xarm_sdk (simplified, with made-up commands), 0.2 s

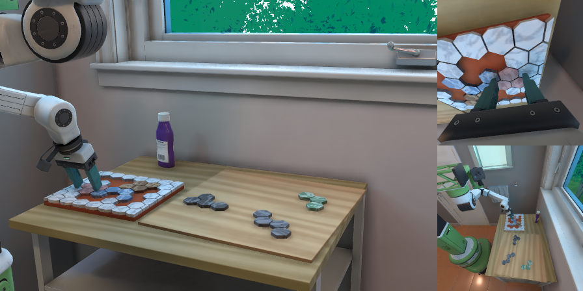R 695 182 37, 39 -8 -92, 21 98 0, 52. Base. Camera -498 -452 496, 94 22 -27, 22 -98 -2
arm.set_servo_cartesian([694.8, 181.8, 37.1, -180.0, 23.3, 167.6])
arm.set_gripper_position(469)
base.move(0.0, 0.0, 0.0)

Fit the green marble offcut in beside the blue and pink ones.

arm.set_servo_cartesian([695.9, 174.1, 44.8, -180.0, 23.3, 168.1])
base.move(0.0, -0.1, 0.0)
